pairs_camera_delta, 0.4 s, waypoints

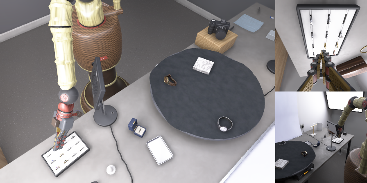R -383 260 972, -31 88 34, 74 45 -50, 2. Camera 1012, 0 -59 -81

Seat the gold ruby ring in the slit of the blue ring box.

position x=+47 y=+33 z=-52 rotation rx=+2.6 ry=+5.6 rz=-8.9 grip=-2
